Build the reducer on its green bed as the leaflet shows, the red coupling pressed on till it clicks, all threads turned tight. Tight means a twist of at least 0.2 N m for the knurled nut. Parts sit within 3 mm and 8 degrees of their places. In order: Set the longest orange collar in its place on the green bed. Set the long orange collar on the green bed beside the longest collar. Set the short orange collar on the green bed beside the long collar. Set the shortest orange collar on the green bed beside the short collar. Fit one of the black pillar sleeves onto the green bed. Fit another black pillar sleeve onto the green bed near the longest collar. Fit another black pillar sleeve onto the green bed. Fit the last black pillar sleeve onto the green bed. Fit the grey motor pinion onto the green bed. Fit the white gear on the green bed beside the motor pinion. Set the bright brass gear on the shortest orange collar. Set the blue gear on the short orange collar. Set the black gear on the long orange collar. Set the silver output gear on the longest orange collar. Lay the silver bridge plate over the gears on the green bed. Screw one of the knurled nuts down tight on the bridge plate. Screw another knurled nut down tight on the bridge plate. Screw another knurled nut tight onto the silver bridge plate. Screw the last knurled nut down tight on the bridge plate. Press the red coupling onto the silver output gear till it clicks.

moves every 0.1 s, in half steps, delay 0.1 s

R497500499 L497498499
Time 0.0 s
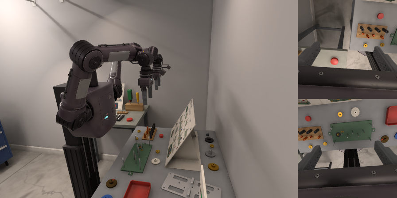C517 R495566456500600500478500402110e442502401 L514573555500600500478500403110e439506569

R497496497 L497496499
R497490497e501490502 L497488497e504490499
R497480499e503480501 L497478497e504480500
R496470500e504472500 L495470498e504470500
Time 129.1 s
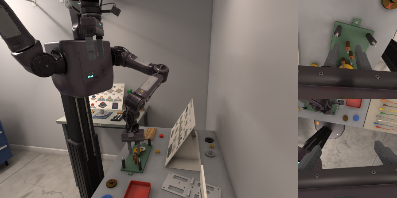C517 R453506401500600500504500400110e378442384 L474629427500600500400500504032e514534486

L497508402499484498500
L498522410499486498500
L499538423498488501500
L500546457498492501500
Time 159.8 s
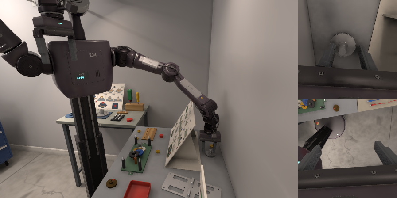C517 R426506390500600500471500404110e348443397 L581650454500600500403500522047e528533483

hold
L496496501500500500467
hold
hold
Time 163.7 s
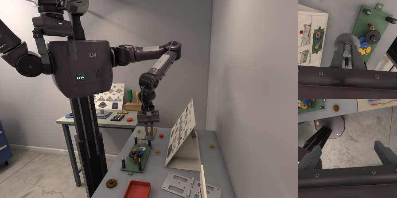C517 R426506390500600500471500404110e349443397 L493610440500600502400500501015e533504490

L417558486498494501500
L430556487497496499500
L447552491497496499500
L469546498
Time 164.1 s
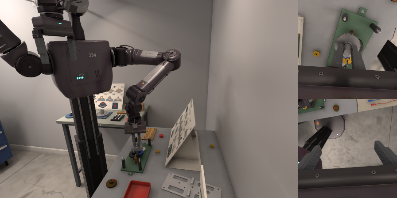C517 R425506389500600500471500404110e349443397 L478622437500600501400500497015e530515473

L490536502
L499520503
hold
hold
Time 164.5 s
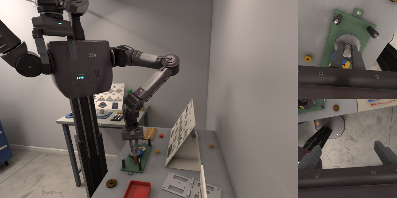C517 R426506390500600500471500404110e349443397 L474631437500600500400500496015e527521469

hold
hold
hold
L499498503
L501500502
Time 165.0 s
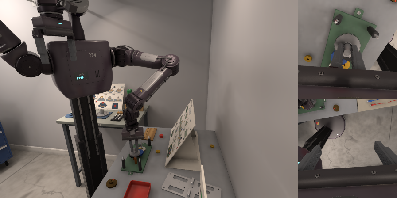C517 R425506389500600500471500404110e349443397 L474631437500600500400500496015e527521469

hold
L499498503
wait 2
L499500503e501494497
L499504503
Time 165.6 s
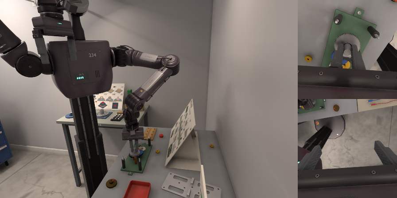C517 R426506389500600500471500404110e349443397 L474631437500600500400500496015e527521469

L499506503
L499506503
L498506501
L498506501
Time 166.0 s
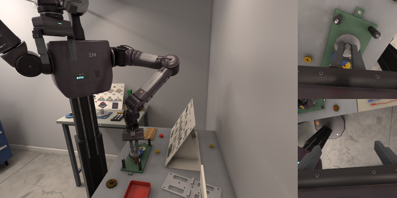C517 R425506389500600500471500404110e349442397 L474632437500600500400500496015e527521469

L498504501
hold
hold
L499498503
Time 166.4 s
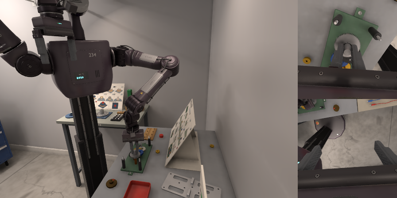C517 R426506389500600500471500404110e349442397 L474634437500600500400500496015e527522468

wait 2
L499512503
L498524501500500500510
L498518501500500500509
hold
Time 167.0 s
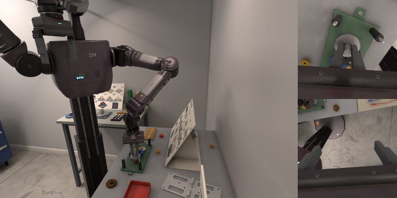C517 R425506390500600500471500404110e349442397 L474637437500600500400500496015e526524468

L499500503
hold
hold
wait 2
L500468500
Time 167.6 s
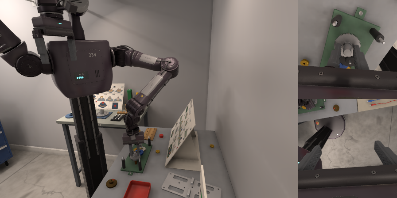C517 R425506389500600500471500404110e349442397 L474637437500600500400500496024e526525468

L505440496500498500540e511462506
L523444482500486500540e511462511
L540466466500472500540e510474513
L550488458500466500540e506488510
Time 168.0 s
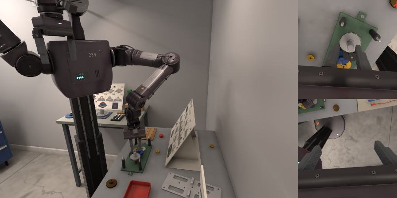C517 R425506390500600500471500404110e349442397 L476628435500600500400500492031e528519470

L554502457500466500540e502498506
L556508456500466500540e500500500
L553508455500466500536
L551508456500466500500
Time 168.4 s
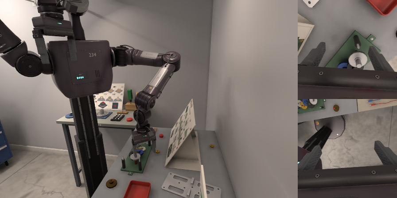C517 R426506389500600500471500404110e349442397 L490628424500600500407500463096e529517472

L552508457499466498500
L552508457499466498500
L553506455500466500500
L553508455500466500500e490506474
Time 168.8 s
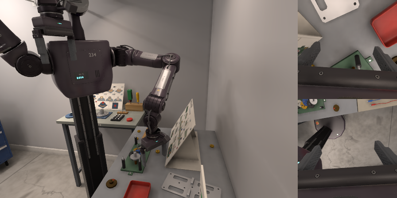C517 R425506390500600500471500404110e349442397 L502630414500600500420500440110e528519470

L556508456499466498500
L559510454499466498500
L564512455500466500500
L573518457500470500500
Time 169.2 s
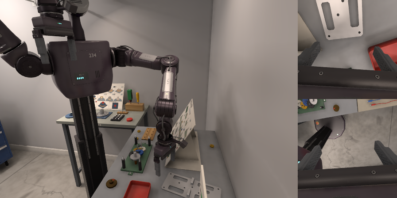C517 R426506389500600500471500404110e349443397 L515632403500600501439500421110e525521465

L582522463497474499500
L585526470497484499500
L581530480500492500500
L558532488499496498500
